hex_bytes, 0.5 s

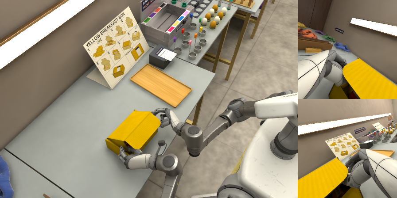R 19 1065 718, -86 50 14, 5 -18 98, 20, tips 16 33 134, 26 69 135, 7 69 135, -11 43 71. L -105 1070 563, -49 46 74, 86 12 49, 0, tips 17 -42 134, 26 -61 136, 7 -56 135, -11 -47 60. Base. Camera 1969, 0 78 62, 100 0 0

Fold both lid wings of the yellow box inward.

78777A69C800800800CF0800800800800800800800800800800800800800800800800800800FFF800800800800800800800800800800800800800800800
